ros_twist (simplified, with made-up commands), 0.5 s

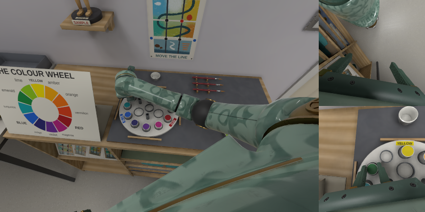R 569 -147 867, 44 -15 -88, -35 -94 -1, 30. L 223 275 705, 10 -2 -99, -16 99 -4, 110. Base. Head -30 55. Camera 108 -36 1427, 49 -29 -82, -50 -87 0

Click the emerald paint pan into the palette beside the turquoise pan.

right_twist: {linear: {x: 0.000, y: 0.000, z: 0.000}, angular: {x: 0.01, y: 0.01, z: 0.00}}
right_gripper: {position: 0.042}
left_twist: {linear: {x: 0.000, y: 0.000, z: 0.000}, angular: {x: 0.00, y: 0.00, z: 0.00}}
left_gripper: {position: 0.110}
cmd_vel: {linear: {x: 0.000, y: 0.000}, angular: {z: 0.000}}
head: {pan: 0.00, tilt: 0.00}
